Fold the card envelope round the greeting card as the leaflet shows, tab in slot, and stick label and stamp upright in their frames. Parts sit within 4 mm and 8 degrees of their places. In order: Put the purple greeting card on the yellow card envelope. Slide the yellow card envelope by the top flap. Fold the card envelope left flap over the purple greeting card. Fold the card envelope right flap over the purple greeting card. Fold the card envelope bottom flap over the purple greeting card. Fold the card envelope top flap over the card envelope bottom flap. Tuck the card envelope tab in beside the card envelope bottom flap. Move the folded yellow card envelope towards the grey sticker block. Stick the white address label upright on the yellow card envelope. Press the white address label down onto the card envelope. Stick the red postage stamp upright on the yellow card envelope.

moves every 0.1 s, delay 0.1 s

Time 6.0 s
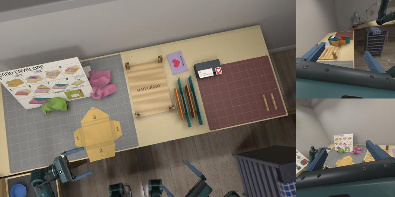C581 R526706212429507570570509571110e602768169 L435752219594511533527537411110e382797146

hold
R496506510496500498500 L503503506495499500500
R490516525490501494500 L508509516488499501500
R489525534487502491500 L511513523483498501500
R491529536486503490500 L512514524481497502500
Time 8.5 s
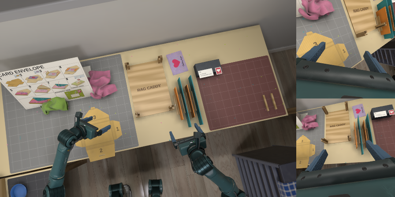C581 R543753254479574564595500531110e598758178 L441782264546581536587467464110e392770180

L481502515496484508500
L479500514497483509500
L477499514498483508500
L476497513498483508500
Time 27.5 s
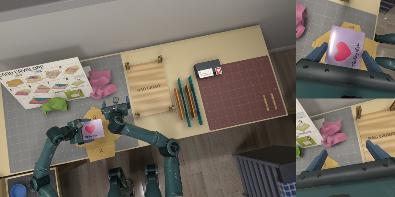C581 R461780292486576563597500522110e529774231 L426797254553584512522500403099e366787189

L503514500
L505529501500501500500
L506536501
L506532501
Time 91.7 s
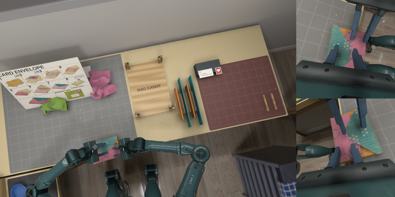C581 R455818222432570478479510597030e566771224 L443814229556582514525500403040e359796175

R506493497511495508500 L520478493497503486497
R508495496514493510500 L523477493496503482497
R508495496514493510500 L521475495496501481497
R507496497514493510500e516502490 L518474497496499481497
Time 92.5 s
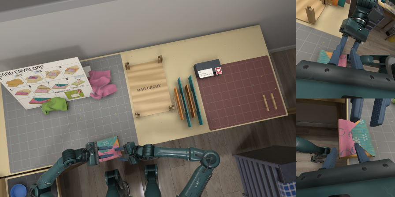C581 R460813220420559490467469589050e579773216 L456792226586550509521481404028e362801175

R509501497515497509500 L503472511495492483500
R510501497516497509500 L500473513495491484500
R510500497516497509500 L498474515495490485500
R510500497516497509500 L495475517495489485500
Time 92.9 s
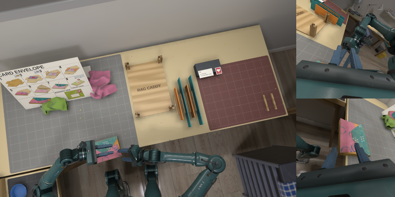C581 R465813219413549499469445578050e586776210 L458780231594529516525468409025e363804174

R509500497516497509500 L492477519495488486500
R508502498516498508500 L488478521495487486500
R505504497516498507500 L486480522495487487500
R503507497517498506500 L483483523495486488500
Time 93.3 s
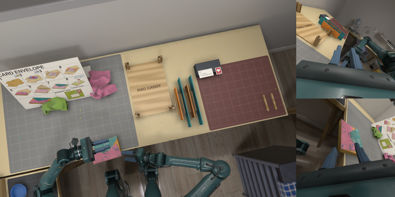C581 R469813218407537506474425561050e592779203 L455770238594511531532455417025e363805172

R501508498518499505500 L481485523494485489500
R500509498518500505500 L478487523494485489500
R500509497518500505500 L476489523494485490500
R499509498518500504500 L474492523494485491500
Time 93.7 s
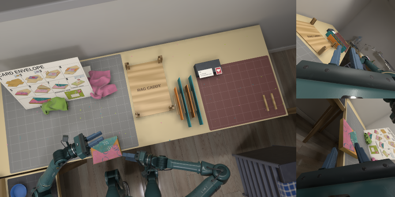C581 R469817216404525513481408536050e595791194 L445763249585498552541441431025e360803169

R497509499516500504500 L473493522494484491500
R489508501510501503500 L471496522493484491500e492494492
R480505502504500501500 L469498521493484492500e495497493
R476504504501500500500 L466501520493484493500
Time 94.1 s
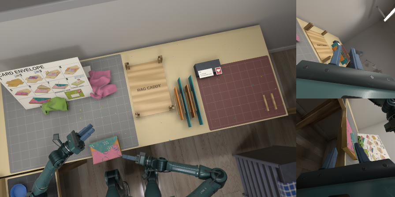C581 R467820216403518518486403518050e593799190 L435760258573494568546431445025e358801167

R478503504 L465502518493483493500
R487503502 L465505516492483493500
R495501501 L465507514491484493500
L464509512491484493500
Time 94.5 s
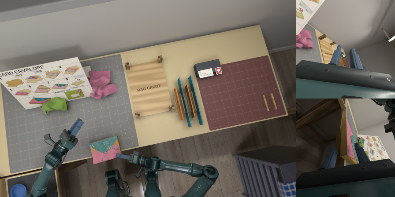C581 R459821217403517518486402517050e585808192 L421761266554495584549421464025e357802164

L463511510491484494500
L463513508491484495500
L462514506490484495500e502506497
L463516503490484495500e501504496
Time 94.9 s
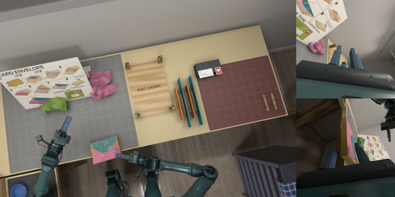C581 R458822218403517518486402517050e585808192 L405766270533503594547413486025e360807163

L463518501490484495500e500503495
L464519498489484496500
L464520496489485496500
L466521493488485496500
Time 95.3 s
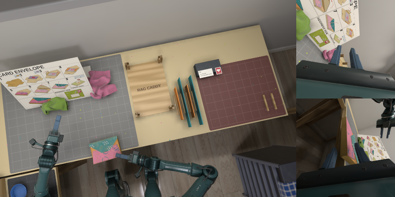C581 R458822218403517518486402517050e585808192 L389773270511517598541410511025e360808161

L469520492489486496500
L481513494493491497500
hold
hold
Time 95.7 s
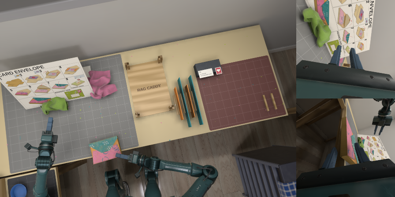C581 R458822218403517518486402517050e585808192 L377781268494531595532410531025e359809159

R500500500500500500497
L500500500
R500500500500500500497
hold
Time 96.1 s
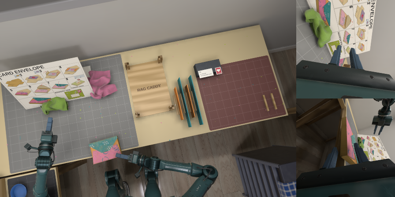C581 R458822218403517518486402517044e585808192 L377781268494531595532410531025e359809159

R500500500500500500497
hold
R500500500500500500497
hold
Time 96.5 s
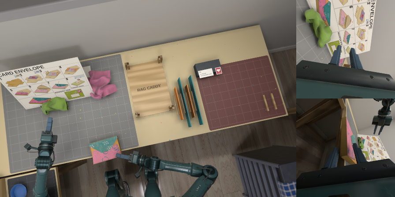C581 R458822218403517518486402517041e585808192 L377781268494531595532410531025e359809159

R500500500500500500497
hold
R500500500500500500497
hold
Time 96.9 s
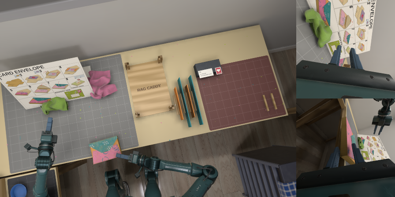C581 R458822218403517518486402517035e585808192 L377781268494531595532410531025e359809159

R500500500500500500497
hold
R500500500500500500497
hold
